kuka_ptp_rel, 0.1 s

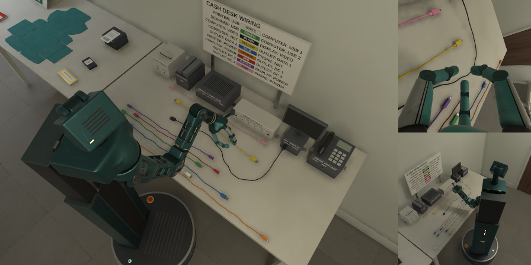R joints -69 26 103 -24 -94 133, 387 364 112, 65 -35 -67, -11 -92 37, 28, tips 0 -23 153, 19 11 152, -19 11 153. Torso joints 595. Base. Camera 422 -328 1292, -14 51 -85, 97 23 -3

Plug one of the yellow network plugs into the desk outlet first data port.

PTP_REL {A1 -0.05, A2 -0.01, A3 -0.03, A4 -0.03, A5 0.02, A6 0.05}
GRIP(28.6)
SET_base({forward -0.3, left 0.0, turn_left -0.98})
